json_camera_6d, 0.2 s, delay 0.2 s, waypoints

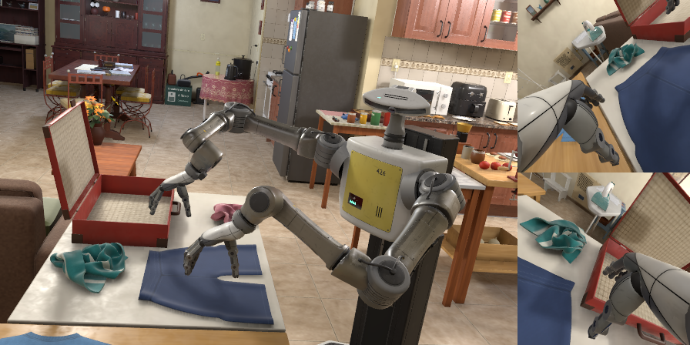R -292 131 1640, -11 95 29, -99 -11 0, 102, tips 9 -7 134, 25 111 135, 7 112 135, -11 112 131. L -116 248 1269, -11 95 28, 99 11 0, 101, tips 9 6 134, 25 -110 135, 7 -112 135, -11 -112 131. Base. Camera 762, 11 -95 -29
{"right": {"position": [-0.292, 0.131, 1.640], "rotation": [-0.030, 0.288, -0.957, -0.994, -0.112, -0.003], "gripper": 0.102, "thumb": [0.009, -0.007, 0.134], "index": [0.025, 0.111, 0.135], "middle": [0.007, 0.112, 0.135], "ring": [-0.011, 0.112, 0.131]}, "left": {"position": [-0.116, 0.248, 1.269], "rotation": [0.029, -0.283, 0.959, 0.993, 0.114, 0.004], "gripper": 0.101, "thumb": [0.009, 0.006, 0.134], "index": [0.025, -0.110, 0.135], "middle": [0.007, -0.112, 0.135], "ring": [-0.011, -0.112, 0.131]}, "base": [0.000, 0.000, 0.000]}

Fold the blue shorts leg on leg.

{"right": {"position": [-0.294, 0.137, 1.627], "rotation": [0.027, 0.296, -0.955, -0.994, -0.097, -0.058], "gripper": 0.098, "thumb": [0.009, -0.005, 0.133], "index": [0.025, 0.107, 0.135], "middle": [0.007, 0.108, 0.135], "ring": [-0.011, 0.110, 0.131]}, "left": {"position": [-0.096, 0.227, 1.346], "rotation": [-0.025, -0.287, 0.957, 0.993, 0.101, 0.057], "gripper": 0.098, "thumb": [0.009, 0.006, 0.133], "index": [0.025, -0.108, 0.135], "middle": [0.007, -0.110, 0.135], "ring": [-0.011, -0.110, 0.131]}, "base": [0.000, 0.000, 0.000]}
